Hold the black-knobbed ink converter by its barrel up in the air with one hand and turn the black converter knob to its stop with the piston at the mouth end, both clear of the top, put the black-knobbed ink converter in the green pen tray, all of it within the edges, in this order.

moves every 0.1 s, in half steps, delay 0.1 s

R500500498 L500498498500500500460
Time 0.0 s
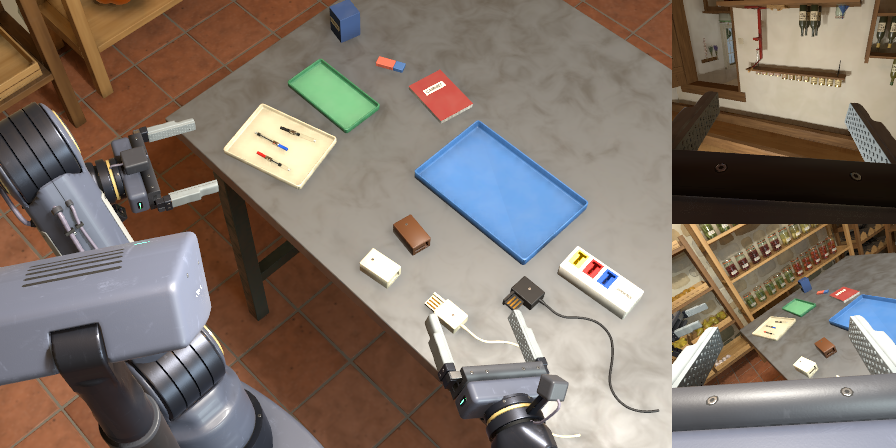C557 R533763385476507597592533520110e524697286 L439779464593507537464492593110e404706411

L505504505501502506460
L513514515501506515460
L521522525501510525500
L528530532500514531460
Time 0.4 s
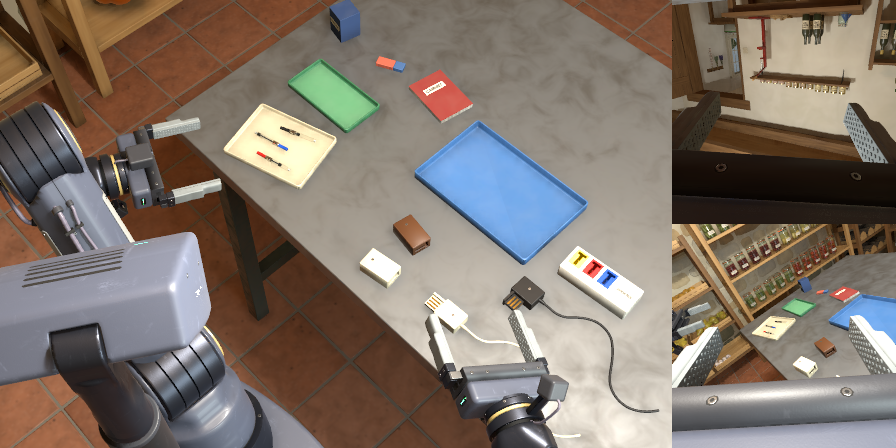C557 R533763385476507597592533520110e524697286 L441781467593513534467489594100e405706411

L529532535501514535460
R498498498 L529532537501514535460
L527532536500514537460
L527532536500514537467
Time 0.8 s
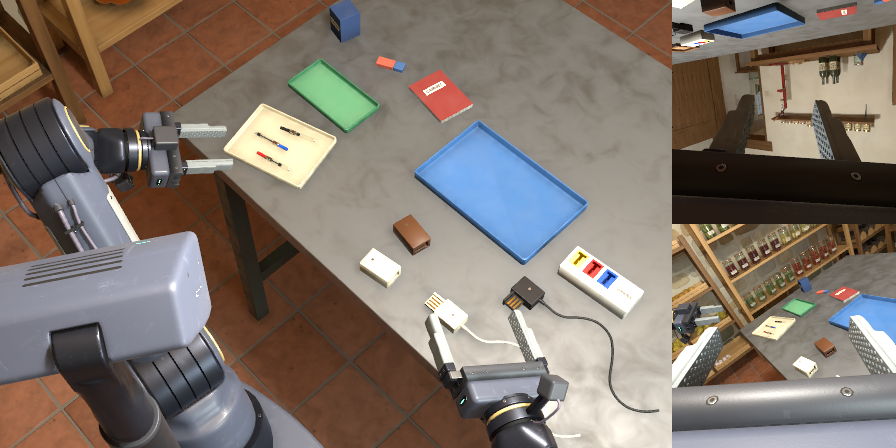C557 R533763385476507597592533520110e524697286 L447787474590535524481483597042e407706412

L527532536503514535500
L527532538503516535500
L525530536501514535500
L525530538500514537500
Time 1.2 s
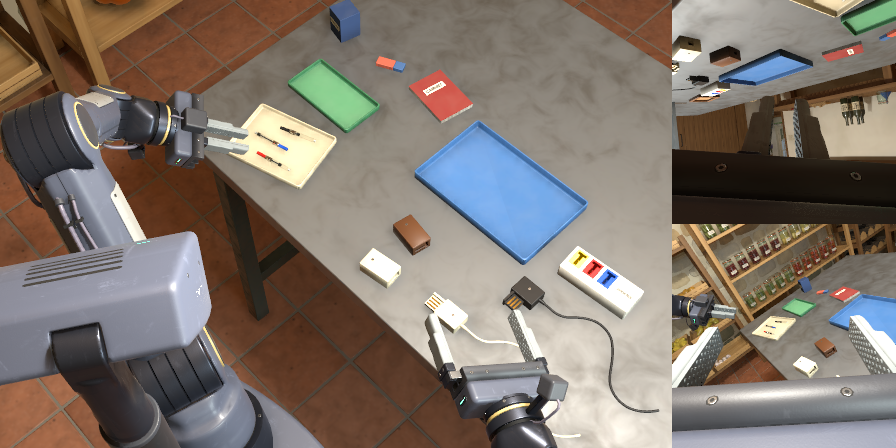C557 R533763385476507597592533520110e524697286 L452795482581557515497479598016e408707416

L525530538501514535500
L525530538503514535500
L523530538503514535500
L523528538503514535500
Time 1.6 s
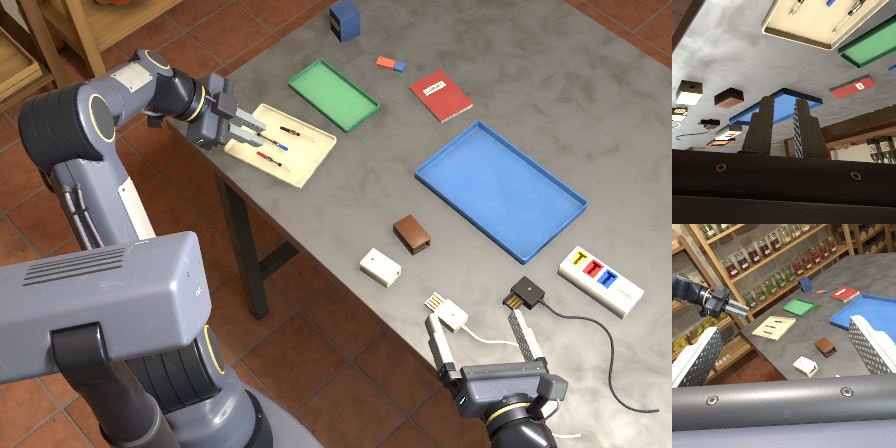C557 R533763385476507597592533520110e524697286 L458801490566575508512479597016e412710422

L522528539501514535500
L523528538501514535500
L523528538503514535500
L523528538503514535500
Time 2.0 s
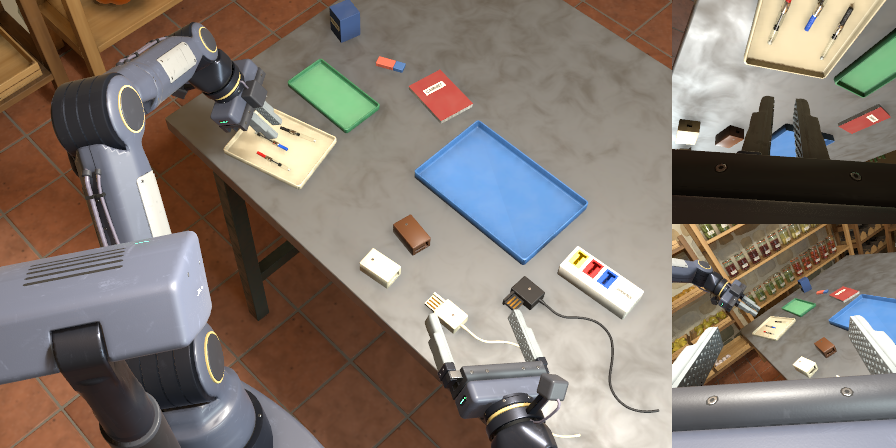C557 R533763385476507597592533520110e524697286 L462808499546589503527484595016e418715431

L520526539503514535500
L520526539501514535500
L522526539500516537500
L520526539503514535500
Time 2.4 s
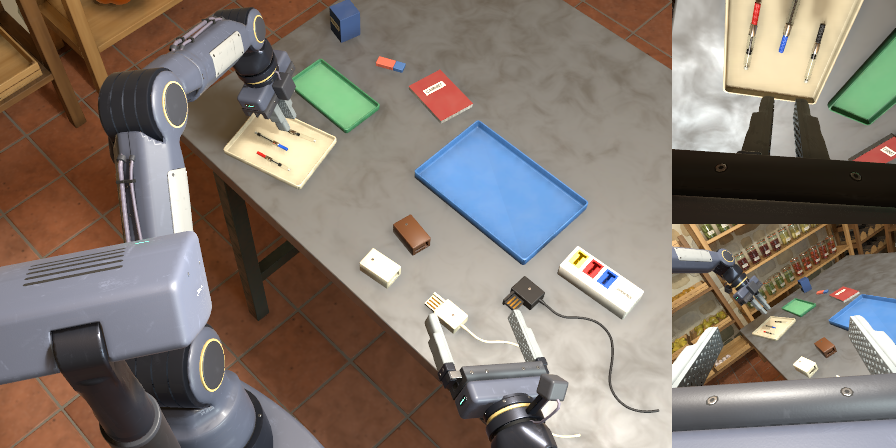C557 R533763385476507597592533520110e524697286 L467813508522598500540491591016e430721439

L517534534504512531500
L515548526501510525500e548554533
L511556517501508516500e531550529
L503550507
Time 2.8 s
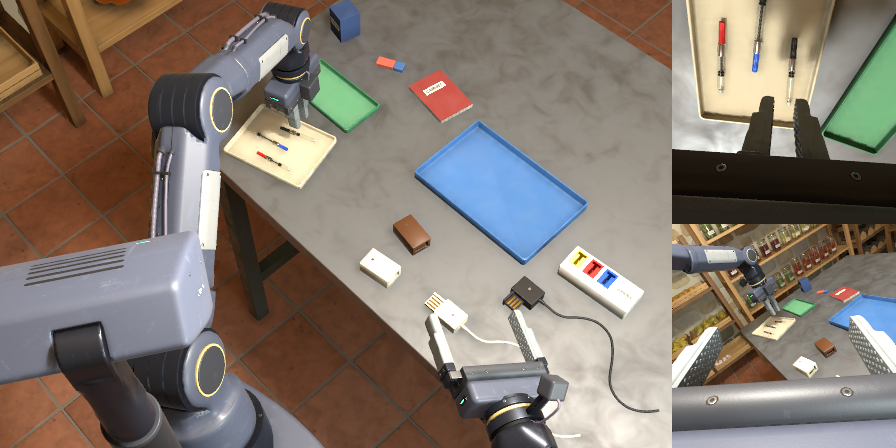C557 R533763385476507597592534520110e524697286 L471822514502600499549500587016e442731446

L500534500
hold
hold
L498496498
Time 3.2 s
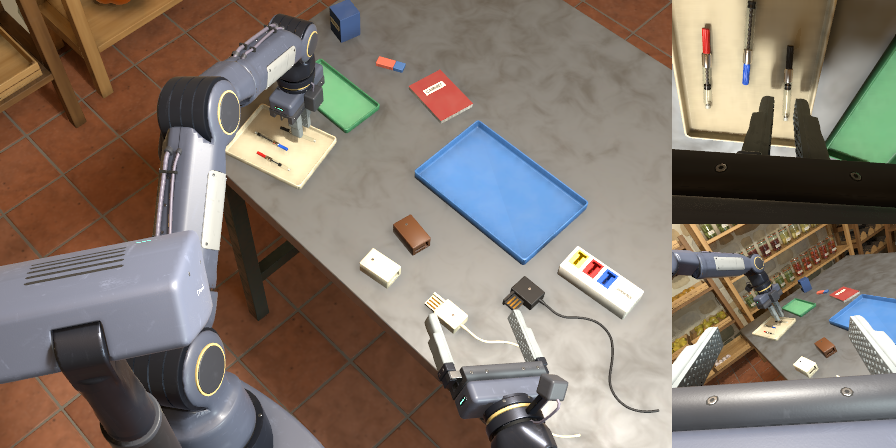C557 R533763385476507597592533520110e524697286 L471828515500600500550500587016e444736449

hold
hold
hold
L499496496
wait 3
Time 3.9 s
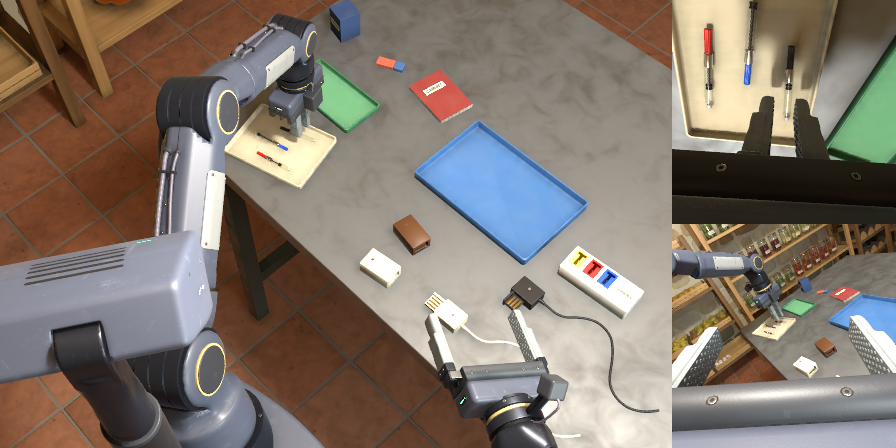C557 R533763385476507597592533520110e524697286 L471828515500600500549500587016e444736449

hold
L500502498500498500500
L500506500
L502508500500498500500
L500508500500498500500
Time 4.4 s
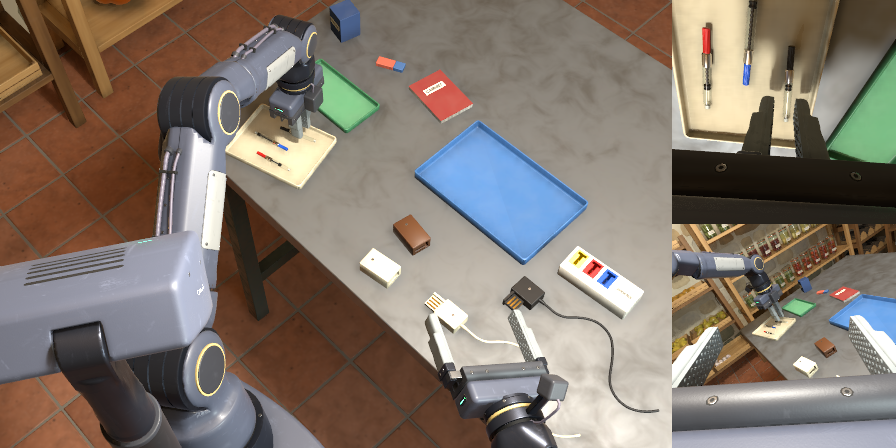C557 R533763385476507597592533520110e524697286 L471829515500600500549500587016e444736449

L502508500
L500508500500498500500
L502508500500496500500
L500508500
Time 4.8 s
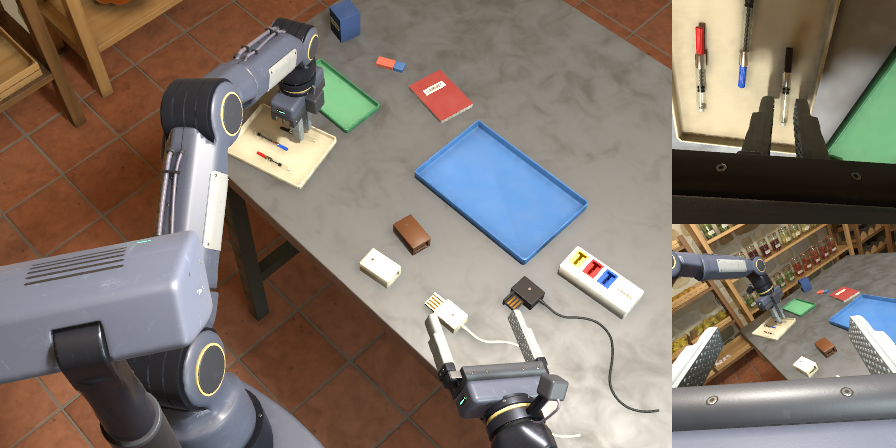C557 R533763385476507597592533520110e524697286 L471831515500600499547500588016e445738450

L500508498
L500508498
L500508498
L500508500
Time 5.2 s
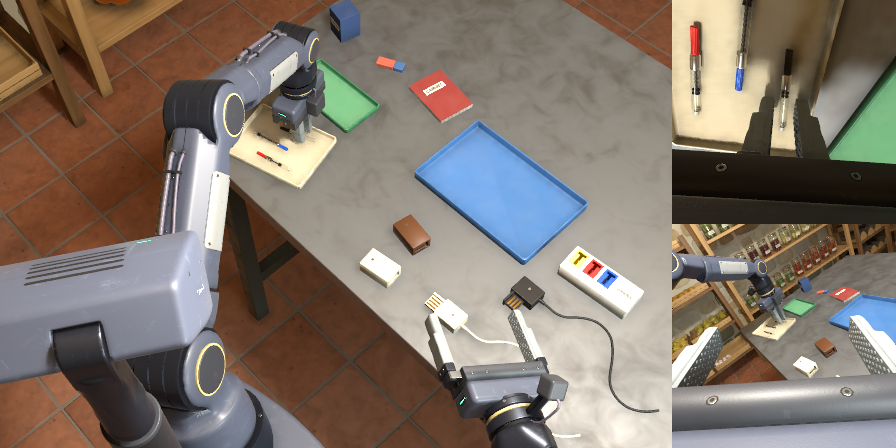C557 R533763385476507597592533520110e524697286 L471833516500600499546501589016e445739451

L498506498
L498504498
L498502498
L500504498
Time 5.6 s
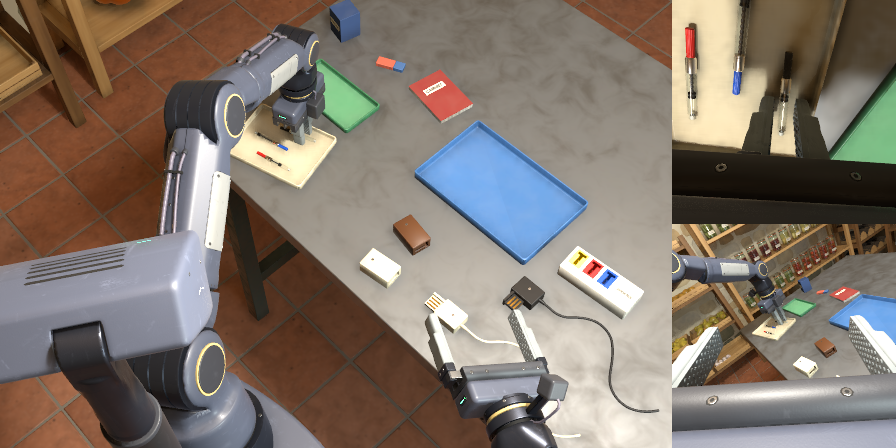C557 R533763385476507597592533520110e524697286 L471835516500600499546500589016e445740451

L500504498
L500498498
hold
hold
hold
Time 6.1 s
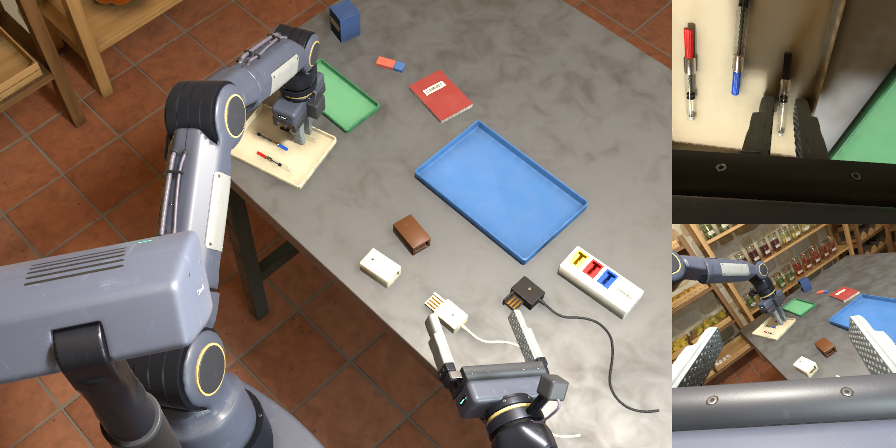C557 R533763385476507597592533520110e524697286 L471835516500600499546500589016e446740451

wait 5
L499496496500500500483
hold
L500498498
hold
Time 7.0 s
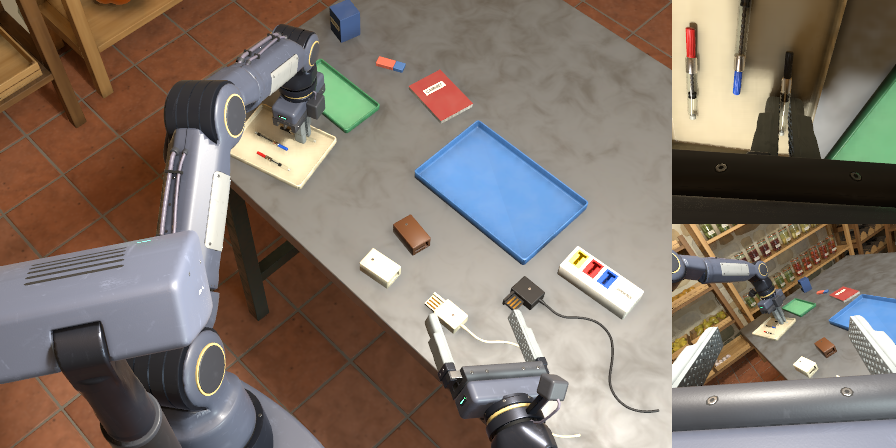C557 R533763385476507597592533520110e524697286 L471835516500600499546500589007e445740451

hold
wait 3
R500502500497500503460 L498468498
R502506502495500505460 L501438494500496500500
R501508504492502507460 L508432479494486499500
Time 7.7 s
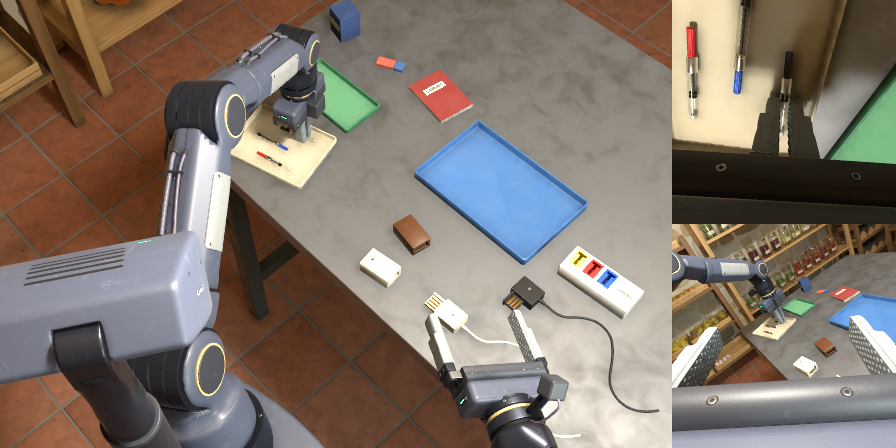C557 R533763385476508597592534520110e524697286 L471833516500600499546501589006e445739451

R501510506492502509460 L518452461486474497500
R502512509489502512460 L524470452482468496500
R504514509489502512460 L527484450482466496500
R502514509489502512460 L527488450482466496500
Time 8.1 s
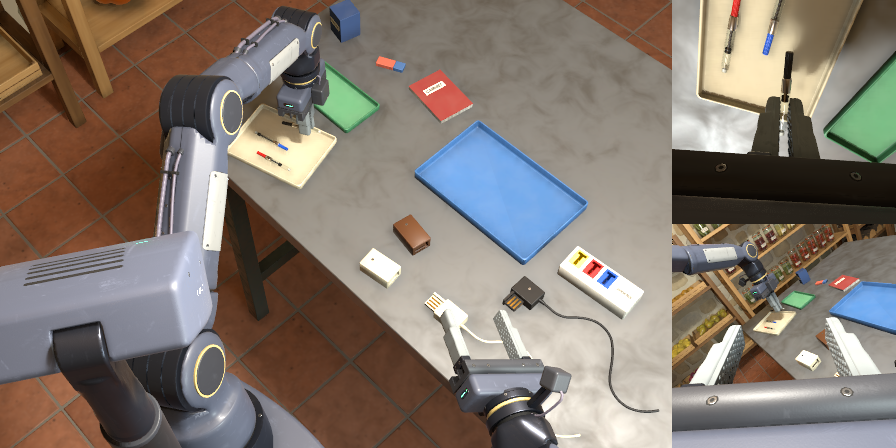C557 R534765387476512596589541517069e524697287 L475823510502600492532507594006e446733447

R502514509489502512463 L527488449482466496500
R502514509487502512500 L527490449483466494500
R502514509487502512500 L527490450483464494500
R502514509487502514500 L527488450480464496500
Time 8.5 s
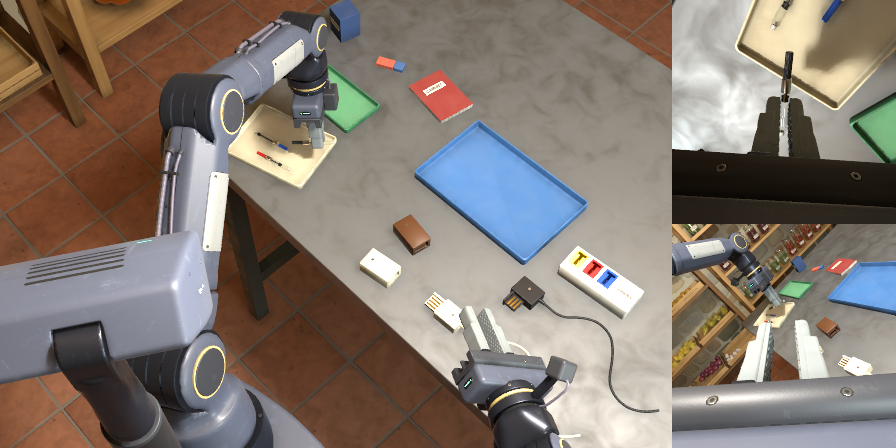C557 R535769390476518595586550512018e525697289 L480821500508598481509518598006e446730445

R502514509489502514500 L527488450480466496500
R502514509489502514500 L529490449482466496500
R502514509489500512500 L528488453483466494500
R502514509487500512500 L526488452483466494500
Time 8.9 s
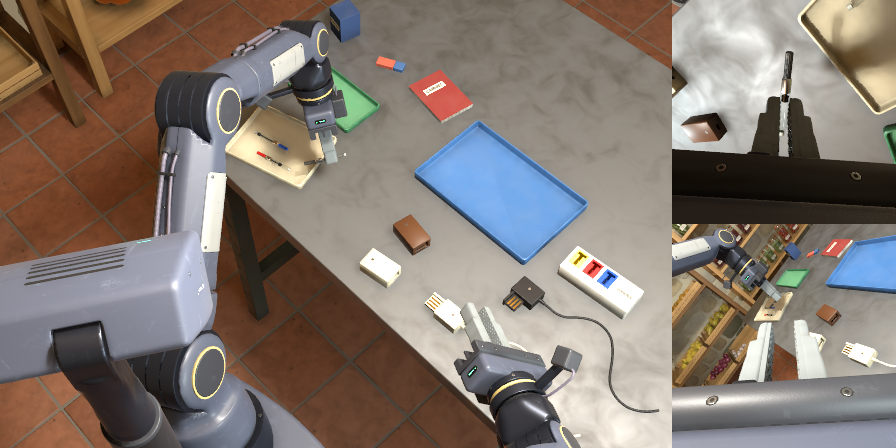C557 R535772392476524594580559506018e527697292 L486819490517594472485531594006e446727443

R502516509487502512500 L526488452482464496500
R500514508487502512500 L528488453482466496500
R502514509487502512500 L529488451482466496500e486486491
R502514509489502512500 L528488453483466494500e484486490
